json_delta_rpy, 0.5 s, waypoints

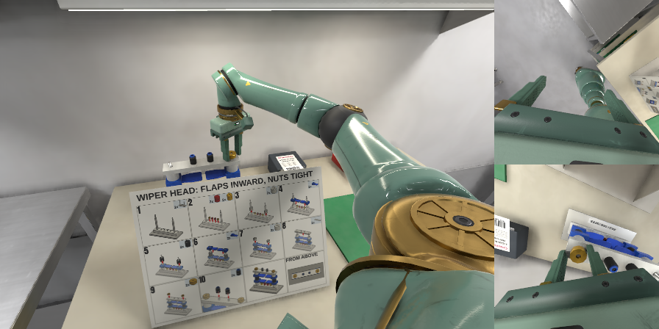R 511 -460 207, 0 1 -100, 5 100 1, 38. L 424 303 402, 0 0 -100, 0 -100 0, 110. Base. Head -49 35. Camera 105 -67 568, 54 -61 -58, -75 -66 0

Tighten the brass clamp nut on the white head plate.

{"right": {"position": {"x": 0.9, "y": 1.0, "z": 0.4}, "rotation": {"roll": 0.1, "pitch": -0.2, "yaw": 32.5}}, "left": {"position": {"x": 0.1, "y": 0.4, "z": -0.1}}, "head": {"pan": 0.1, "tilt": 0.1}}
